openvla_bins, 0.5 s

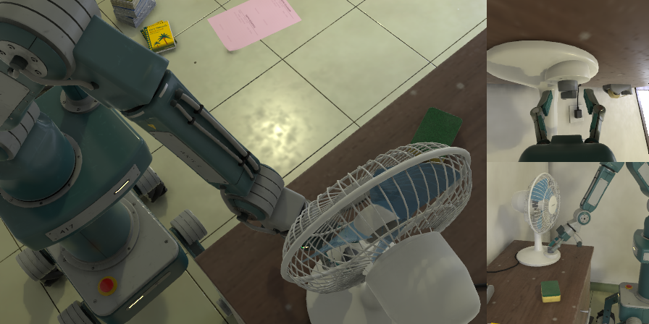R 166 147 859, 75 53 40, 37 -84 41, 48. Camera 1699, -10 -47 -88

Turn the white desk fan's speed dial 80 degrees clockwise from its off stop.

133 132 131 128 127 129 142
